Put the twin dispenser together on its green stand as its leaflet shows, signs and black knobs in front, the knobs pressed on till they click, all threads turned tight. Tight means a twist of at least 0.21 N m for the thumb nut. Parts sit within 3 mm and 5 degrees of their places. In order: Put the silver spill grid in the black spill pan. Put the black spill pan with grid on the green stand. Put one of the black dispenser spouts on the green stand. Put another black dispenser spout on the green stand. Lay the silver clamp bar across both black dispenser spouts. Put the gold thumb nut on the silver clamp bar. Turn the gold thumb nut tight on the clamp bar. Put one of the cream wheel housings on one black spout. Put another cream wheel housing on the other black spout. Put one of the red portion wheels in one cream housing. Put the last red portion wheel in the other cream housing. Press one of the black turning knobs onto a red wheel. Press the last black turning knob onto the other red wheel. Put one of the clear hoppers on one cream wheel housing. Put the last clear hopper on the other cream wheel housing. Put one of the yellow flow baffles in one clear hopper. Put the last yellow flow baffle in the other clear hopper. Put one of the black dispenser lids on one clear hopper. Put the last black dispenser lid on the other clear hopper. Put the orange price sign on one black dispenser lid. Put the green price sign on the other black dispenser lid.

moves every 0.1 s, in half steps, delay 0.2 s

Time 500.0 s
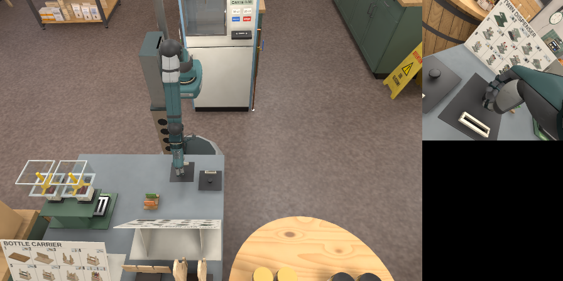C550 R443803452500600500497500400018t515530624i524562626m506563625e441677529

R493402441
R494404444500502500500
R493404441500502500500
R493404441
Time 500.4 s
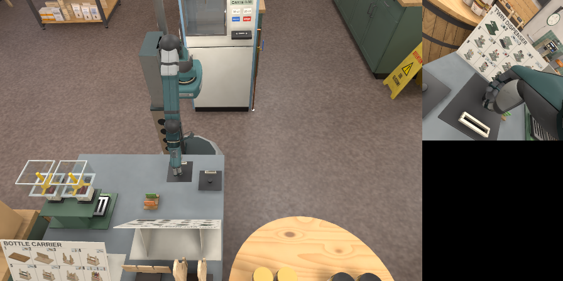C550 R442789443501600500496500400018t515530624i524562626m506563625e441674533

R492404442500502500500
R494404444
R495404442498502499500
R495404442
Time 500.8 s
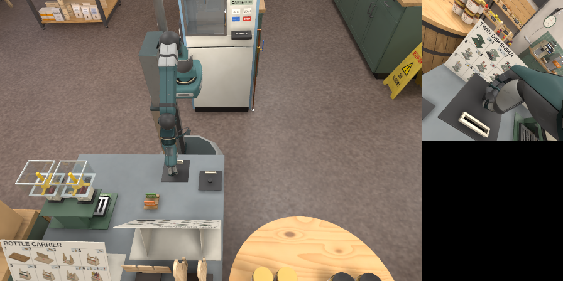C550 R441769431501600500495500400018t515530624i524562626m506563625e441671536

R492404442
R492406442500502500500
R493406441
R493406441
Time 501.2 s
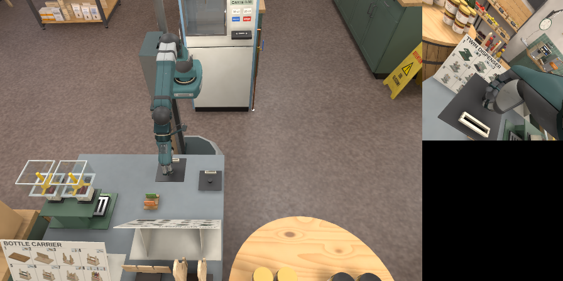C550 R439749419501600500494500400018t515530624i524562626m506563625e441673534

R494406444
R494412447498502499500
R496442465
R499476486
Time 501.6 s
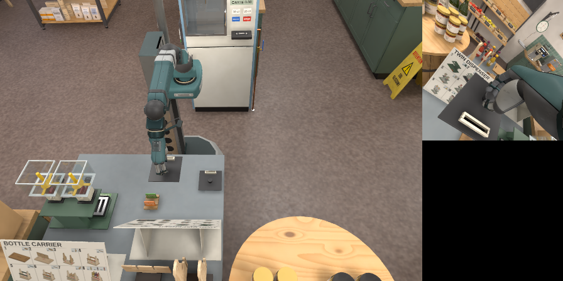C550 R438730407502600500493501400018t515530624i524562626m506563625e440681526

hold
hold
hold
hold
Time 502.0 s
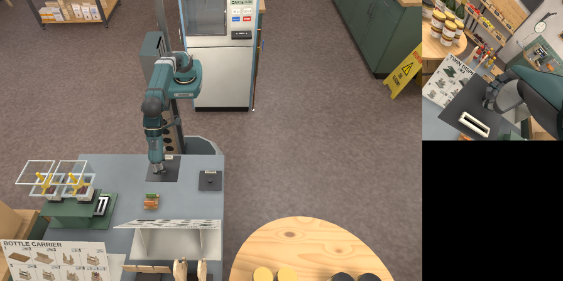C550 R438725405502600500492500400018t515530624i524562626m506563625e440688521

R498498499
R497498500
hold
R500500500
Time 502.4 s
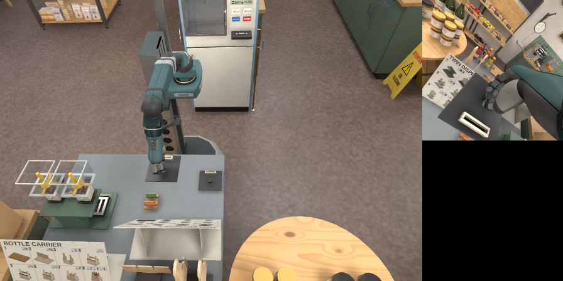C550 R438725404502600500492500400018t515530624i524562626m506563625e440688521

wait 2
B499500500
B494500500
B486500500
B478500500
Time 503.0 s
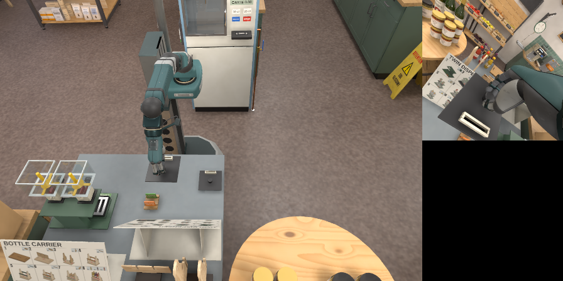C550 R438725404502600500492500400018t515530624i524562626m506563625e440688521

B471500500
B463500500
B456500500
B449500500
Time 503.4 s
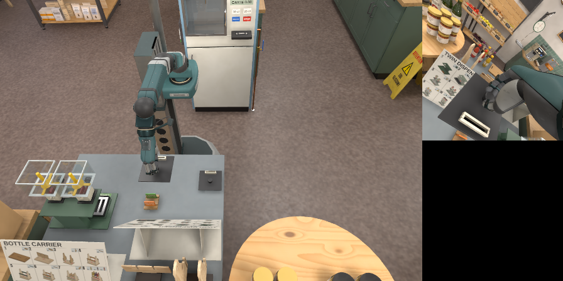C550 R429725404502600500492500400018t515530624i524562626m506563625e431688521

B444500500
B439500500
B434500500
B430500500
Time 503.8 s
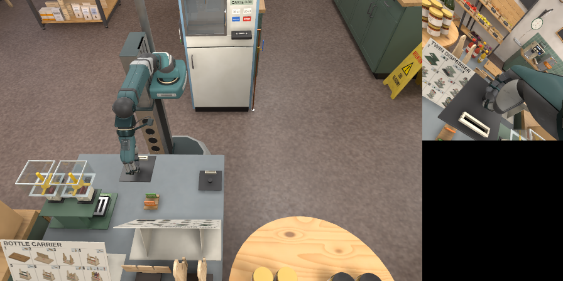C550 R409725405502600500492500400018t515530624i524562626m506563625e411688522

B428500500
B426500500
B425500500
B424500500
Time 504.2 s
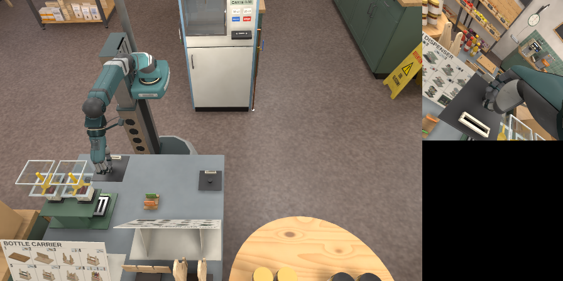C550 R381725406502600500492500400018t515530624i524562626m506563625e383688523

B425500500
B426500500
B428500500
B432500500
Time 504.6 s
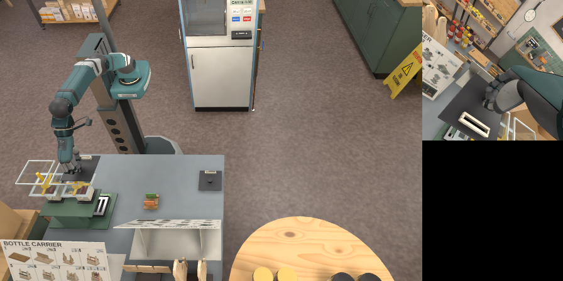C550 R350725407502600500492500400018t515530624i524562626m506563625e352688524

B436500500
B441500500
B446500500
B452500500
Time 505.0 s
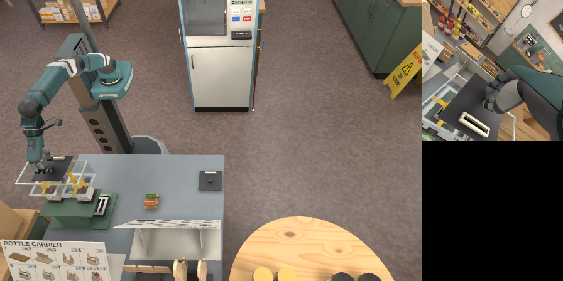C550 R321725408502600500492500400018t515530624i524562626m506563625e323688525

B458500500
B465500500
B473500500
B481500500
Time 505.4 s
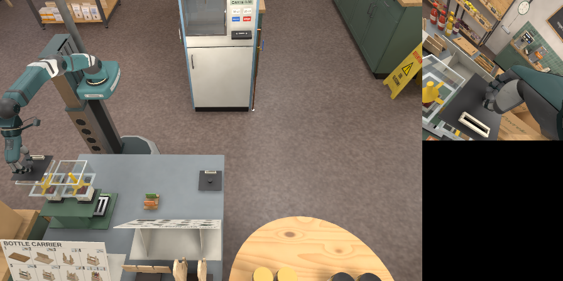C550 R301725409502600500492500400018t515530624i524562626m506563625e303688526

B489500500
hold
hold
hold
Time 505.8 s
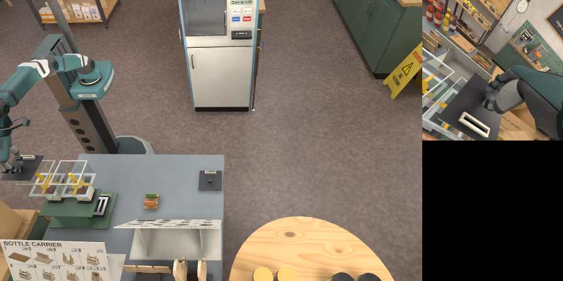C550 R292725410502600500492500400018t515530624i524562626m506563625e294688526

hold
hold
hold
hold
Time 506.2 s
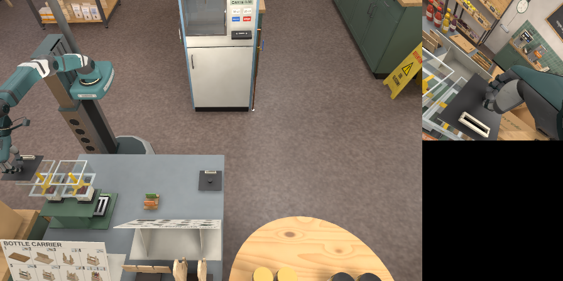C550 R292725410502600500492500400018t515530624i524562626m506563625e294688526

R515524498500498500500
R527544497
R524538497501498498500
hold
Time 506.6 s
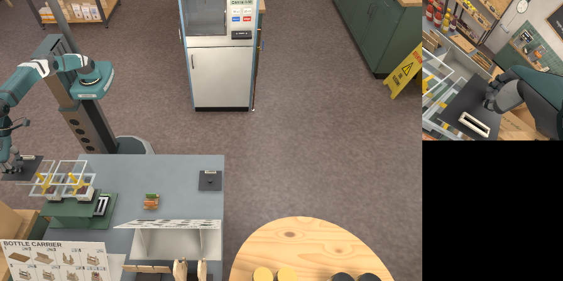C550 R293727409502600500492500400018t515530624i524562626m506563625e295688526

hold
hold
hold
hold
